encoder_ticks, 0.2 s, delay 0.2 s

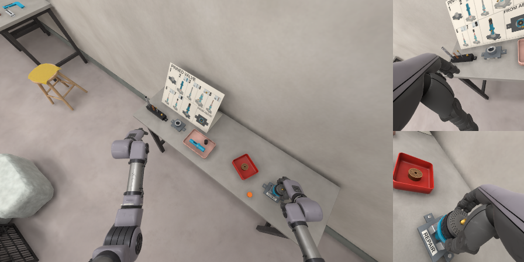R joints -20 23 82 16 -27 12, 331 -449 103, 0 0 -100, 99 -16 0, 55, tips 15 11 124, 24 81 125, 5 82 125, -12 43 56, -28 40 50. L joints 15 -1 76 -1 -54 0, 571 262 217, 0 0 -100, -100 0 0, 96, tips 15 12 123, 26 -105 124, 5 -106 125, -16 -106 122, -40 -102 103. Torso joints 741. Base. Camera 223 -2 1033, 45 -2 -89, -4 -100 0
1826,2309,2983,2236,1745,2182,55,15,11,124,24,81,125,5,82,125,-12,43,56,-28,40,50,2216,2035,2912,2034,1437,2052,96,15,12,123,26,-105,124,5,-106,125,-16,-106,122,-40,-102,103,741,0,0,2048

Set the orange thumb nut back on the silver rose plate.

1789,2341,3069,2233,1700,2218,69,15,4,124,25,89,125,5,89,125,-12,40,65,-27,38,58,2216,2035,2911,2033,1437,2052,96,15,12,123,26,-105,124,5,-106,125,-16,-106,122,-40,-102,103,741,0,0,2048
